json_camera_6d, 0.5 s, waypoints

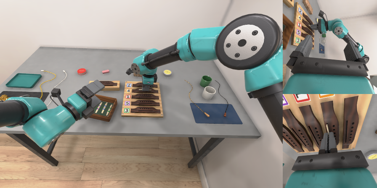R 24 -33 770, -11 68 72, -4 -73 68, 2. L -166 -2 513, 56 -55 63, 34 -54 -77, 94. Camera 583, 4 -68 -73
{"right": {"position": [0.024, -0.033, 0.770], "rotation": [-0.994, -0.045, -0.104, -0.039, -0.731, 0.681], "gripper": 0.002}, "left": {"position": [-0.166, -0.002, 0.513], "rotation": [-0.757, -0.644, 0.114, 0.340, -0.537, -0.772], "gripper": 0.094}}

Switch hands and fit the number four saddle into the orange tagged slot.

{"right": {"position": [0.024, -0.031, 0.772], "rotation": [-0.994, -0.044, -0.104, -0.039, -0.731, 0.681], "gripper": 0.000}, "left": {"position": [-0.166, -0.002, 0.513], "rotation": [-0.756, -0.645, 0.114, 0.340, -0.536, -0.772], "gripper": 0.094}}
